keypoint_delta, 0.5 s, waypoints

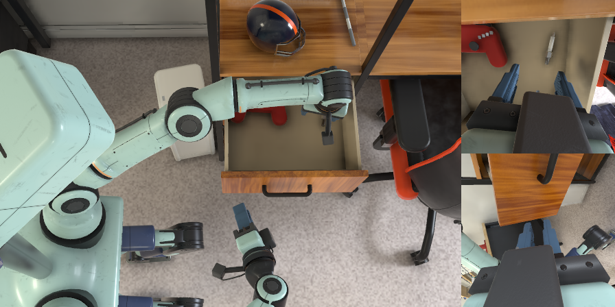R 24 1115 201, -24 50 83, 37 84 -39, 20. L 218 1113 452, 4 98 17, 98 0 -22, 64. Camera 1795, 0 96 30, 100 0 0

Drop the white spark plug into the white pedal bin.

R500500500 L515580526501500499501500500
